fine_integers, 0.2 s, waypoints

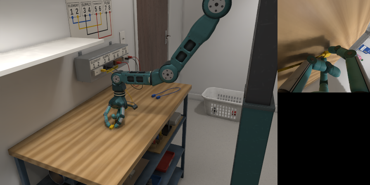R 504 162 9, -9 70 -71, -10 71 70, 33, tips 0 30 106, 19 11 153, -19 11 153. Base. Camera -57 1010 603, 40 -83 -39, -90 -43 -4
50449,16220,882,1921,-28554,-11706,3297,0,2970,10637,1934,1117,15252,-1933,1116,15258,0,0,0

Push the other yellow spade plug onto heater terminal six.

50435,16216,890,1920,-28554,-11706,918,0,2959,10644,234,117,14352,-233,116,14358,0,0,0
